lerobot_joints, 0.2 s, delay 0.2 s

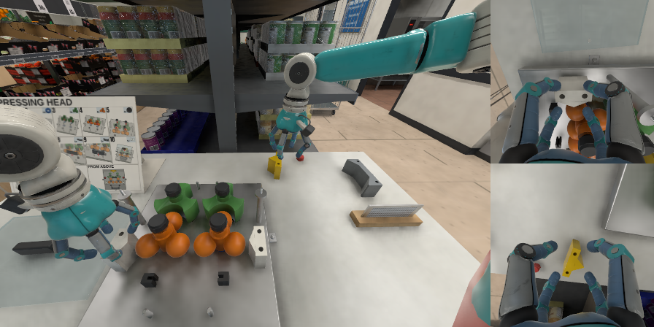R joints 42 59 -56 91 71 -78 12, 451 -363 952, -1 1 -100, 90 43 0, 61, tips 0 -38 123, 37 0 123, 0 37 123, -37 0 123. L joints 60 29 -79 90 -115 77 89, 411 99 924, 0 0 -100, 97 26 0, 50, tips 0 31 123, 31 0 123, 0 -32 123, -32 0 123. Torso joints 622. Base. Head -30 38. Camera 150 -43 1229, 68 -39 -62, -50 -87 0
{"right_j1.pos": 42.4, "right_j2.pos": 58.8, "right_j3.pos": -56.0, "right_j4.pos": 90.7, "right_j5.pos": 70.7, "right_j6.pos": -78.1, "right_j7.pos": 12.0, "right_grip.pos": 48, "right_thumb_x.pos": 0.0, "right_thumb_y.pos": -37.5, "right_thumb_z.pos": 122.9, "right_index_x.pos": 37.1, "right_index_y.pos": 0.0, "right_index_z.pos": 122.8, "right_middle_x.pos": 0.0, "right_middle_y.pos": 37.0, "right_middle_z.pos": 123.0, "right_ring_x.pos": -37.0, "right_ring_y.pos": 0.0, "right_ring_z.pos": 123.2, "left_j1.pos": 59.6, "left_j2.pos": 29.1, "left_j3.pos": -79.0, "left_j4.pos": 90.0, "left_j5.pos": -115.0, "left_j6.pos": 77.1, "left_j7.pos": 88.8, "left_grip.pos": 39, "left_thumb_x.pos": 0.0, "left_thumb_y.pos": 31.2, "left_thumb_z.pos": 122.9, "left_index_x.pos": 31.0, "left_index_y.pos": 0.0, "left_index_z.pos": 123.1, "left_middle_x.pos": 0.0, "left_middle_y.pos": -32.0, "left_middle_z.pos": 123.1, "left_ring_x.pos": -32.5, "left_ring_y.pos": 0.0, "left_ring_z.pos": 122.9, "t1.pos": 622.1, "forward.pos": 0.0, "left.pos": 0.0, "turn_left.pos": 0.0, "pan.pos": -30.0, "tilt.pos": 38.0}

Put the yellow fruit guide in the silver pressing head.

{"right_j1.pos": 44.6, "right_j2.pos": 49.2, "right_j3.pos": -55.4, "right_j4.pos": 69.9, "right_j5.pos": 68.7, "right_j6.pos": -74.8, "right_j7.pos": 18.2, "right_grip.pos": 49, "right_thumb_x.pos": 0.0, "right_thumb_y.pos": -38.1, "right_thumb_z.pos": 122.9, "right_index_x.pos": 38.0, "right_index_y.pos": 0.0, "right_index_z.pos": 122.9, "right_middle_x.pos": 0.0, "right_middle_y.pos": 37.8, "right_middle_z.pos": 123.0, "right_ring_x.pos": -37.9, "right_ring_y.pos": 0.0, "right_ring_z.pos": 123.2, "left_j1.pos": 61.4, "left_j2.pos": 40.8, "left_j3.pos": -79.1, "left_j4.pos": 101.7, "left_j5.pos": -111.1, "left_j6.pos": 77.3, "left_j7.pos": 71.9, "left_grip.pos": 43, "left_thumb_x.pos": 0.0, "left_thumb_y.pos": 33.4, "left_thumb_z.pos": 122.9, "left_index_x.pos": 32.6, "left_index_y.pos": 0.0, "left_index_z.pos": 123.0, "left_middle_x.pos": 0.0, "left_middle_y.pos": -34.1, "left_middle_z.pos": 123.1, "left_ring_x.pos": -33.6, "left_ring_y.pos": 0.0, "left_ring_z.pos": 122.9, "t1.pos": 622.1, "forward.pos": 0.0, "left.pos": 0.0, "turn_left.pos": 0.0, "pan.pos": -29.9, "tilt.pos": 38.0}
